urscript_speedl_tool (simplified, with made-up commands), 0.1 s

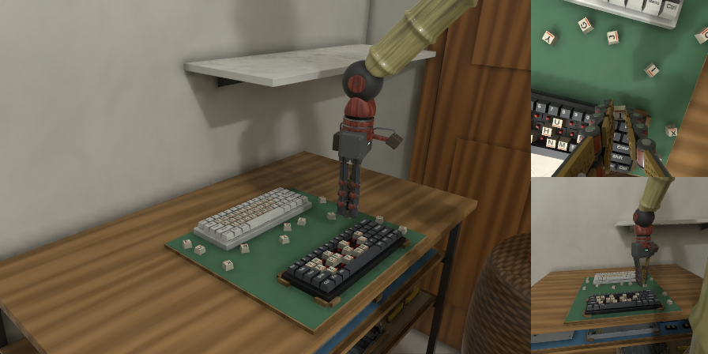R 198 433 923, 0 100 0, 43 0 90, 14. Camera 512, 1 37 93, 100 -2 0

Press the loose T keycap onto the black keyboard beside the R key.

speedl(in_tool([0.014, -0.070, 0.007, 0.03, 0.01, -1.63]), a=5)
rq_move(234)
